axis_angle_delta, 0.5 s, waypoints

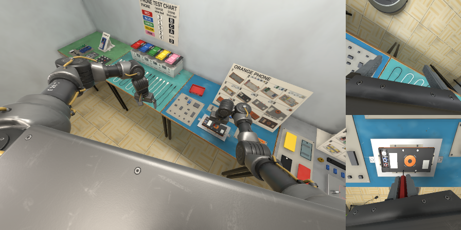R 547 -170 93, 0 0 -100, -11 -99 0, 16. L 532 315 170, 0 0 -100, 0 100 0, 110. Base. Camera 114 18 841, 50 13 -86, 26 -97 0

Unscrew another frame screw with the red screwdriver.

right position: 0.1 0.1 0.6; rotation: 0.01 0.00 -1.00 11.0; gripper: 0.0
left position: 0.1 0.0 0.0; rotation: 0.48 0.87 0.11 0.1
base: 0.0 0.0 0.0
